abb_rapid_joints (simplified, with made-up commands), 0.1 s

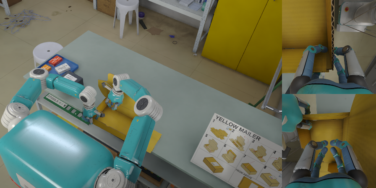R joints 116 18 -106 69 -45 61 -77, 474 64 912, -7 20 -98, 71 -68 -18, 14, tips 0 -13 123, 13 0 124, 0 14 123, -14 0 123. L joints 68 46 -64 120 -102 93 -49, 372 140 826, 0 -2 -100, -70 -72 1, 11, tips 0 12 120, 14 0 120, 0 -12 119, -9 0 118. Torso joints 366. Base. Camera -315 -502 2072, 61 31 -73, 53 -84 9
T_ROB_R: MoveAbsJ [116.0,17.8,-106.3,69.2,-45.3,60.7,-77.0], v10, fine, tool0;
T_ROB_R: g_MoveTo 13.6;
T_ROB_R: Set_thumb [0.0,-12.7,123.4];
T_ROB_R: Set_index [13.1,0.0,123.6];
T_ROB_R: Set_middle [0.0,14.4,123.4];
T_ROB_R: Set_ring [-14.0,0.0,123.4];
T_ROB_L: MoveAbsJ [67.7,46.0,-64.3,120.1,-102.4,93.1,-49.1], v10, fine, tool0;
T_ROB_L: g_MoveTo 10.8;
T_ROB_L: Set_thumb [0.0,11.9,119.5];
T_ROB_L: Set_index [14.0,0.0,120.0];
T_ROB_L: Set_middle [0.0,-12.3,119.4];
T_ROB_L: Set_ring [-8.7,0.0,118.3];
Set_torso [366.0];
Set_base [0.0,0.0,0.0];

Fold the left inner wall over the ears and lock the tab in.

T_ROB_R: MoveAbsJ [115.3,12.3,-104.0,63.3,-45.9,58.2,-75.9], v300, fine, tool0;
T_ROB_R: g_MoveTo 5.7;
T_ROB_R: Set_thumb [0.0,-9.2,123.4];
T_ROB_R: Set_index [8.6,0.0,123.6];
T_ROB_R: Set_middle [0.0,10.7,123.3];
T_ROB_R: Set_ring [-9.9,0.0,123.4];
T_ROB_L: MoveAbsJ [67.6,46.0,-64.3,120.0,-102.4,93.1,-49.2], v10, fine, tool0;
T_ROB_L: g_MoveTo 0.0;
T_ROB_L: Set_thumb [0.0,9.5,118.6];
T_ROB_L: Set_index [6.0,0.0,116.5];
T_ROB_L: Set_middle [0.0,-5.4,116.9];
T_ROB_L: Set_ring [-5.9,0.0,116.9];
Set_base [0.1,0.0,0.0];
